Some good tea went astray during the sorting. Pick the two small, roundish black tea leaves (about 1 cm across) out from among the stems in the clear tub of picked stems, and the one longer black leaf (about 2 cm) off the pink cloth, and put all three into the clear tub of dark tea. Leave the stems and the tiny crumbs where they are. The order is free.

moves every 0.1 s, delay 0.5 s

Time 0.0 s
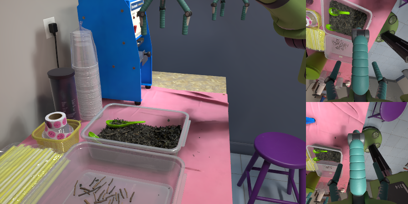C526 R564534489500600500585500552102e632488492 L505531419500600500585500552102e517483351

hold
L497505497500502500500
L492512494500505500500
L485522488500508500500
L479530483500510500500
L472539478500511500500
L467546474500511500500
L466549473500511500500e493552482
L467549475500511500500e500533483
L468548476499510501500
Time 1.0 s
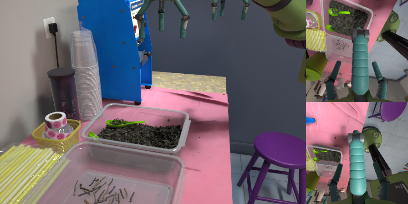C526 R564534489500600500585500552102e632488492 L504534418500600500587500549102e516486350

L467549474499510501500
L465551471499510501500
L462553469500511501500
L461554468500511501500
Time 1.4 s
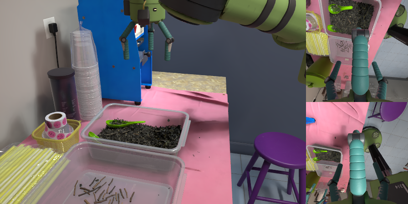C526 R563534489500600500585500552102e632488492 L494547410501600501592499539102e513503344

L460555468500511501500
L461555468500511501500
L462554469500511501500
L464551471500511501500
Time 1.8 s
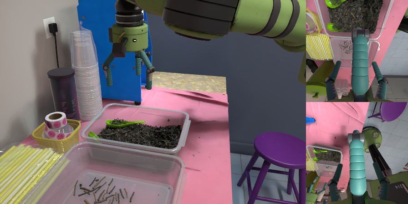C526 R564534489500600500585500552102e632488492 L484562403501600500596499528102e514505340

L468546474500511501500
L473540478499511501500
L478531483499511501500
L484523487500511500500
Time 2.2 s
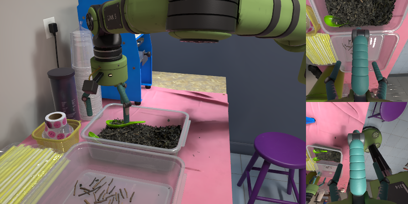C526 R563534489500600500585500553102e632488492 L472579393501600500599499517102e514507340

L490515492
hold
hold
hold
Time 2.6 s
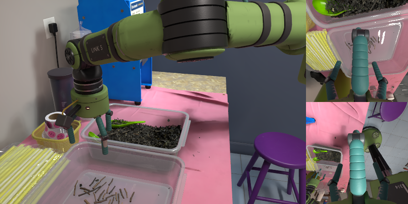C526 R563534489500600500585500553102e633488492 L461594385500600500600500505102e512515342

hold
L500500500499501500460
L501503501499507498460
L503508502498514496460
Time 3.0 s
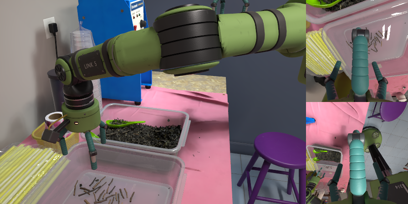C526 R563534489500600500585500552102e632488492 L457600382501600500600499495102e511519343

L504513503497520493460
L505518503497522492460
L506522504497523492460
L507525504497524492500
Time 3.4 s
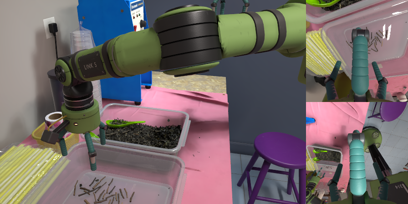C526 R564534489500600500585500552102e632488492 L457600382500600500600500495098e511519343

L509528505496524492500
L509529505496524492500
L508528505496524491500
L506526504497523492500
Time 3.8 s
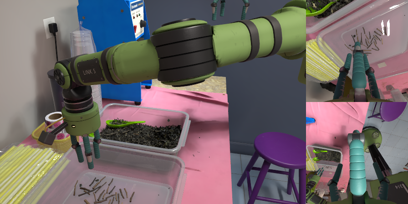C526 R564534489500600500585500553102e632488492 L458603382506600497597494478023e510525346

L504523502497518493500
L503519501498513496500
L502515500
L501511500
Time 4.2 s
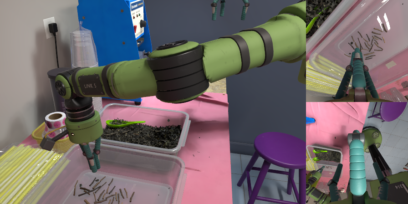C526 R564534489500600500585500553102e632488492 L461611383513599491588484455002e509534351

L500507500
hold
hold
hold
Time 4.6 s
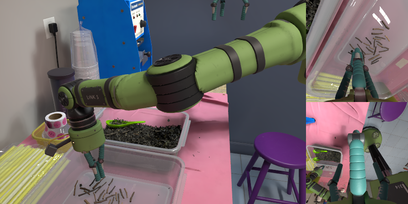C526 R563534489500600500585500552102e632488492 L462619384518597485575476438002e508542358

hold
L500501501
L501501504
L502501507
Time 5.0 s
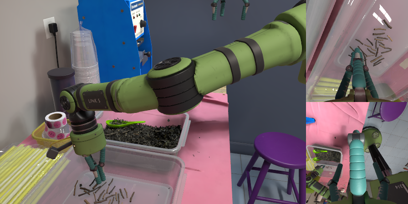C526 R564534489500600500585500552102e632488492 L462621384518597484573475436002e508543359

L502501511
L501501512
L499501512
L496501511
L492501508
L489501505
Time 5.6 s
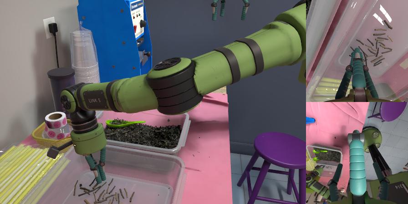C526 R564534489500600500585500552102e632488492 L463621385518597483573475436002e508543360

L488501501
L487501498
L487501496
L487501495
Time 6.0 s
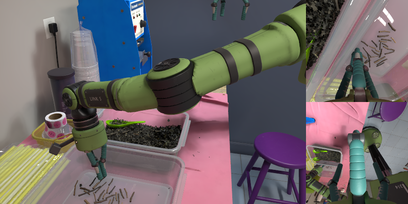C526 R564534489500600500585500552102e632488492 L462621389518597483573475436002e508544362

L488501494
L490500495
L492499496
L496497498
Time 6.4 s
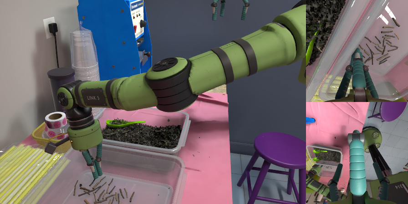C526 R564534489500600500585500553102e632488492 L459621390518597484573475436002e508546367

L498496499500497501500
L499495500501493503516
L499495500503488505500
L499495501504484507500
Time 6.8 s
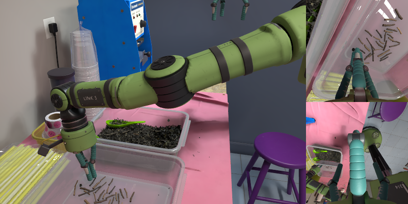C526 R563534489500600500585500552102e632488492 L455621388519597484573475436002e507546372

L498495502505481509500
L497495503505479509500
L496497504505478509500
L496499504505478509500
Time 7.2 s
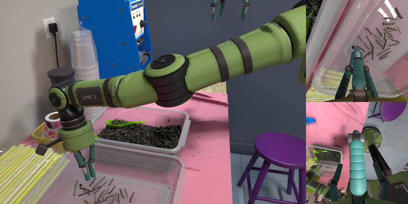C526 R563534489500600500585500552102e632488492 L454620388517597485575477439014e507546372

L496500504505478509500
L497500503505480509500
L498500502503485506500
hold
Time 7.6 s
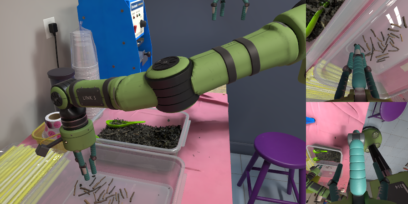C526 R564534489500600500585500552102e632488492 L454619388511599492588487454018e508544363

hold
hold
hold
hold
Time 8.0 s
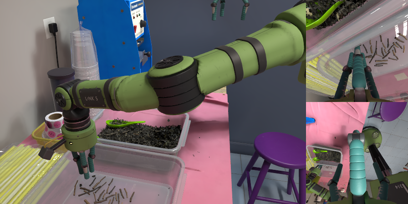C526 R563534489500600500585500552102e632488492 L453619389502600499597498475018e509542356

L504499500499507497488
L507498500497513494500
L511497500496518491500
L514498499495520489500
L516500500495521488500
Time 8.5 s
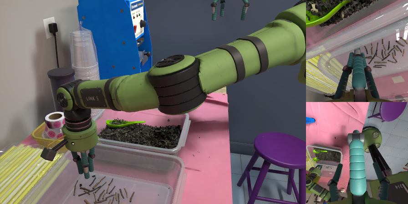C526 R563534489500600500585500552102e632488492 L452619389501600500598499480018e509541355

L515503500495521488500
L511507499495520489500
L507509499496518491500
L504509500497513494500
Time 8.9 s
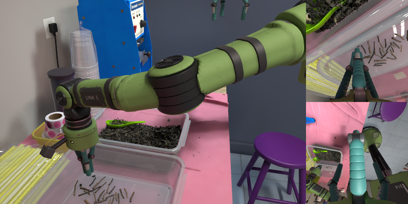C526 R563534489500600500585500552102e632488492 L454618389506600496594493468003e509541356

L502507500
hold
hold
hold
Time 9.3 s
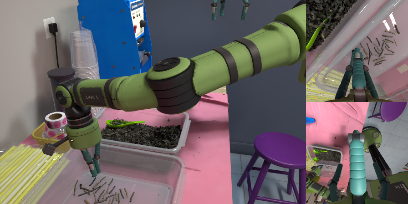C526 R564534489500600500585500552102e632488492 L459619389517598489584480449003e508544362

L500502500
hold
hold
L500501500
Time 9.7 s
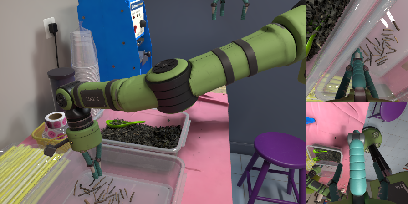C526 R564534489500600500585500552102e632488492 L459621389519597485578476442003e508546366

hold
L497501499
L494501498
L491501497
L490501497
L490501497
L491501497
L493500498
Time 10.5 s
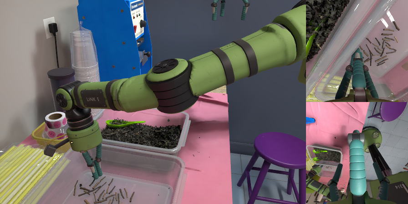C526 R564534489500600500585500552102e632488492 L459621389519597485578476442002e508546367

L496498499500499500500
L497497500501495502500
L498495500502490505515
L498494501503485508500
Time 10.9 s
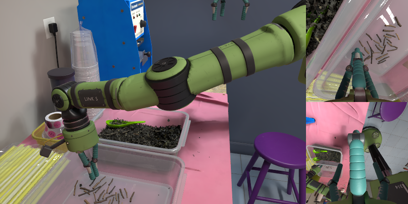C526 R564534489500600500585500552102e632488492 L457621388520597485578476442002e507546371

L498493502504482510500
L496495503505480511500
L495497504506479511500
L495499504506478511500
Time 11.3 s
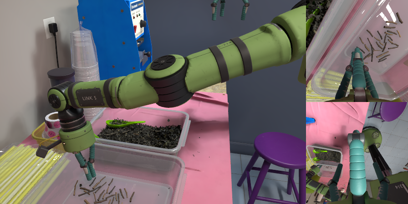C526 R563534489500600500585500553102e632488492 L455621388520597486579476443003e507546373

L496499504505479511500
L498499503504485508500
L499499502
hold
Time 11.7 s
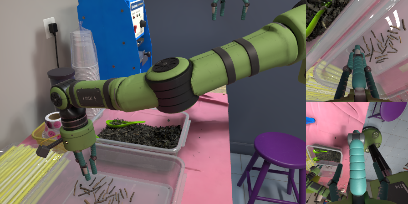C526 R564534489500600500585500552102e632488492 L454619388512599492589486457018e508545363

hold
hold
hold
L501505499500499500500
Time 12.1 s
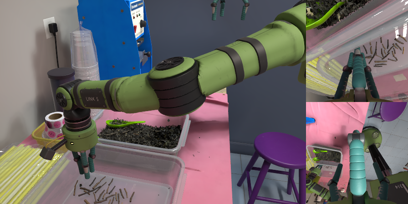C526 R563534489500600500585500552102e632488492 L453619389501600499597498477018e509541355

L503510499500498500500
L503513499
L502513500
hold
L500505500
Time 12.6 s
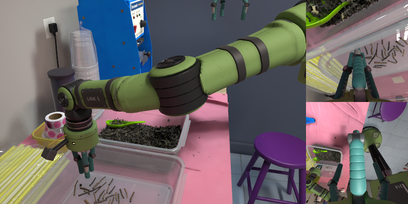C526 R563534489500600500585500552102e632488492 L453619390500600500598500480018e509541354

L500504500500500500497
hold
hold
hold
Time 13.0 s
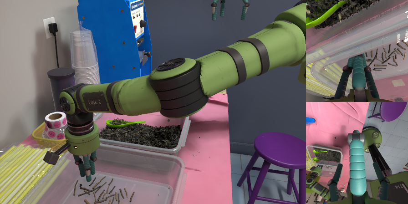C526 R563534489500600500585500553102e632488492 L453622389500600500598500481018e510542354

hold
hold
L500503500500500500496
hold
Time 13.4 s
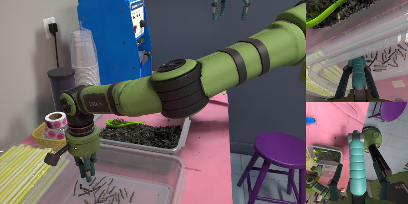C526 R564534489500600500585500552102e632488492 L453622389500600500598500481015e510543355

L500503501500500500495
hold
hold
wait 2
L499499500
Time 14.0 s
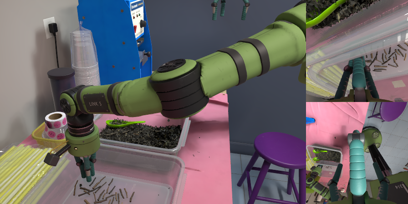C526 R564534489500600500585500552102e632488492 L453622389500600500598500482012e510543355

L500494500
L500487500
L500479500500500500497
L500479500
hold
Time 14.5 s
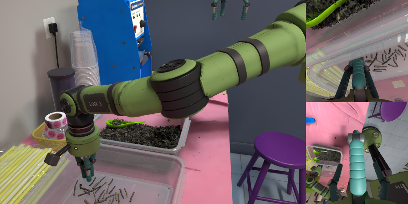C526 R564534489500600500585500552102e632488492 L454622389500600500598500482009e510543355

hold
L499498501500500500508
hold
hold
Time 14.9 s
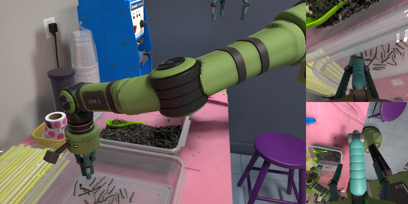C526 R563534489500600500585500552102e632488492 L453620389500600500598500481009e510541353

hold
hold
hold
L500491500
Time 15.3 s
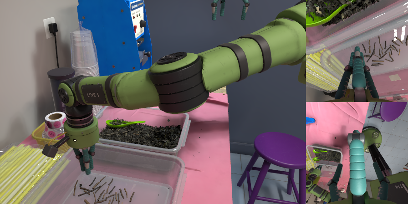C526 R563534489500600500585500553102e632488492 L453616389500600500598500482009e509539352

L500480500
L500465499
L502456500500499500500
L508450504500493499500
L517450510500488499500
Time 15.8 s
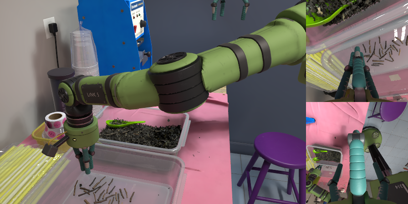C526 R564534489500600500585500553102e632488492 L453616389500600500598500482009e509539353

L531462519500483499500
L544477526500480499500
L553491532500479499500
L557497534500479499500
